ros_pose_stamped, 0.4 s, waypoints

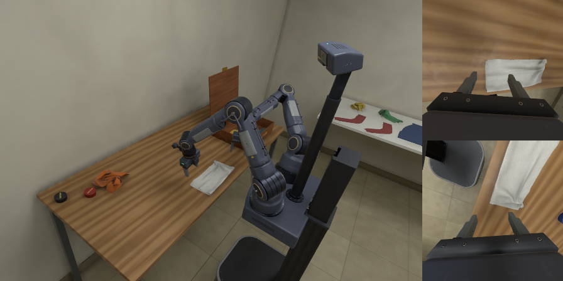R 370 -111 140, 9 1 -100, 87 49 9, 70. L 478 189 122, 0 -25 -97, 1 -97 25, 70. Base. Camera -139 1032 1006, 44 -71 -55, -81 -58 11
right_pose: {position: {x: 0.3703, y: -0.1112, z: 0.1398}, orientation: {x: 0.506, y: 0.861, z: 0.028, w: 0.036}}
right_gripper: {position: 0.0703}
left_pose: {position: {x: 0.4778, y: 0.1888, z: 0.1221}, orientation: {x: 0.992, y: 0.007, z: 0.000, w: 0.125}}
left_gripper: {position: 0.0703}
base: {forward: 0.0000, left: 0.0000, turn_left: 0.000}

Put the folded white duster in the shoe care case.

right_pose: {position: {x: 0.3673, y: -0.0938, z: 0.1294}, orientation: {x: 0.703, y: 0.709, z: 0.054, w: 0.029}}
left_pose: {position: {x: 0.4791, y: 0.1738, z: 0.1166}, orientation: {x: 0.995, y: 0.019, z: -0.002, w: 0.100}}
base: {forward: 0.0001, left: 0.0000, turn_left: 0.000}
